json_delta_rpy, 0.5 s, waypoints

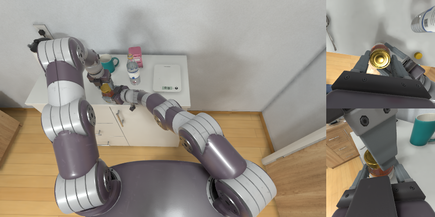R 564 311 54, 38 84 -39, 91 -42 0, 70. L 570 317 105, 14 0 -99, -2 -100 0, 58. Camera 12 4 805, 52 1 -85, 2 -100 0

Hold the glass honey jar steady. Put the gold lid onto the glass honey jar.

{"right": {"position": {"x": 0.3, "y": -0.4, "z": 0.3}, "rotation": {"roll": 0.1, "pitch": -0.1, "yaw": -0.1}, "grip": 0.60}, "left": {"position": {"x": -0.7, "y": 0.7, "z": -0.3}, "grip": 0.78}}
